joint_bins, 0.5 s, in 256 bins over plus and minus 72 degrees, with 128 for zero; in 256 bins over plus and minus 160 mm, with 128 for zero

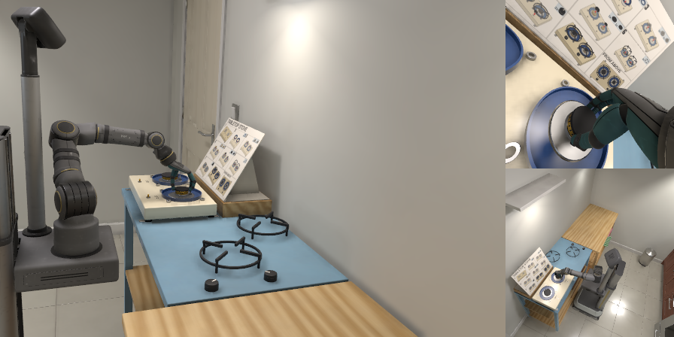R joints -107 54 -91 105 44 46 19, 445 260 93, 1 1 -100, 99 -16 1, 50, tips 13 9 105, 18 71 106, 3 71 105. Torso joints 488. Base. Camera 44 -1400 605, 37 90 -24, 93 -37 7

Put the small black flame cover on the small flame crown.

128 128 128 128 128 128 128 168 127 117 129 128 136 128 128 133 128 128 128 128 128
